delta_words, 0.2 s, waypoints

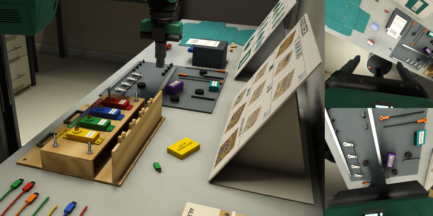R 6 338 1015, 0 100 0, 97 0 -24, 0. L 34 112 1408, 0 100 0, 0 0 -100, 110. Base. Camera 431, 1 43 90, 100 -3 0

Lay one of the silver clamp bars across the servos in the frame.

R right 12 down 8 away 37 tipaway 0 open 26 L right 0 tipaway 0 B500500500
